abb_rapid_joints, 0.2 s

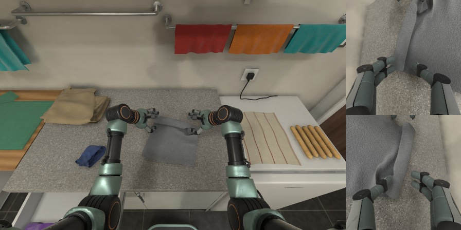R joints 15 -5 93 26 -79 -7, 593 -94 216, 43 50 -75, 87 0 50, 40, tips 0 -33 147, 12 24 147, -12 24 147. L joints 16 -6 91 24 -79 -7, 600 86 217, 43 -50 -75, -87 1 -50, 32, tips 0 25 146, 12 -24 147, -12 -24 146. Torso joints 840. Base. Head 0 50. Camera 129 0 837, 64 0 -77, 0 -100 0
T_ROB_R: MoveAbsJ [14.8,-4.7,92.5,25.7,-79.4,-6.5], vmax, fine, tool0;
T_ROB_R: g_MoveTo 39.9;
T_ROB_R: Set_thumb [0.0,-33.2,146.6];
T_ROB_R: Set_index [11.5,23.7,146.8];
T_ROB_R: Set_middle [-11.5,23.8,146.6];
T_ROB_L: MoveAbsJ [16.0,-6.0,90.7,24.4,-78.6,-7.1], vmax, fine, tool0;
T_ROB_L: g_MoveTo 32.2;
T_ROB_L: Set_thumb [0.0,25.2,145.7];
T_ROB_L: Set_index [11.5,-24.0,146.8];
T_ROB_L: Set_middle [-11.5,-24.2,146.4];
Set_torso [840.4];
Set_base [0.0,0.0,0.0];
Set_head [0.0,50.4];

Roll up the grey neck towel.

T_ROB_R: MoveAbsJ [20.3,-4.8,87.6,24.4,-85.2,-2.7], vmax, fine, tool0;
T_ROB_R: g_MoveTo 32.2;
T_ROB_R: Set_thumb [0.0,-25.2,145.6];
T_ROB_R: Set_index [11.5,23.9,146.8];
T_ROB_R: Set_middle [-11.5,23.9,146.5];
T_ROB_L: MoveAbsJ [21.5,-6.0,85.7,23.4,-84.5,-3.0], vmax, fine, tool0;
T_ROB_L: g_MoveTo 32.4;
T_ROB_L: Set_thumb [0.0,25.3,145.7];
T_ROB_L: Set_index [11.5,-24.4,146.7];
T_ROB_L: Set_middle [-11.5,-24.3,146.4];
Set_base [-0.1,0.0,0.0];
